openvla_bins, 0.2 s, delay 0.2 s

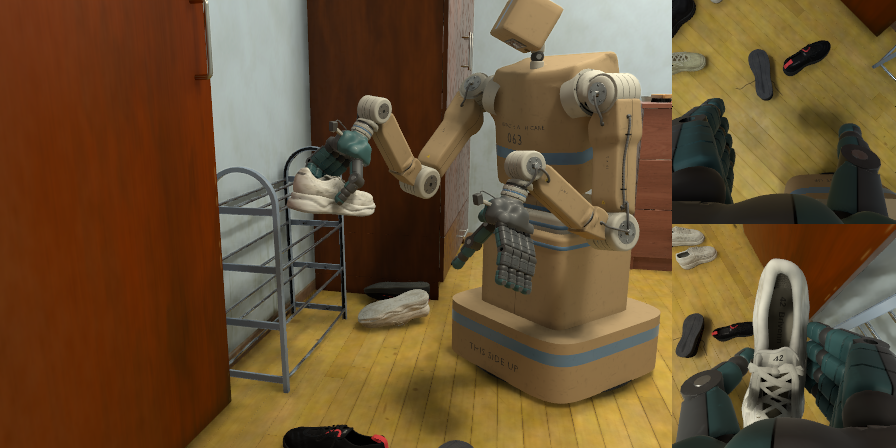R -21 -90 1627, -48 87 -13, -67 -27 69, 68, tips 0 -53 180, 43 41 183, 14 41 183, -14 41 183, -43 41 183. L 359 109 1425, -35 94 0, -49 -18 85, 156, tips 0 97 180, 43 -93 183, 14 -93 183, -14 -93 183, -43 -93 183. Camera 894, -2 -98 -22

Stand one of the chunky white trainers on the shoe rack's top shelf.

113 96 138 121 150 143 86 128 128 128 128 128 128 128 128 128 128 128 128 128 128 128 128 128 128 128 128 128 255 128 128 128 128 128 128 128 128 128 128 128 128 128 128 128
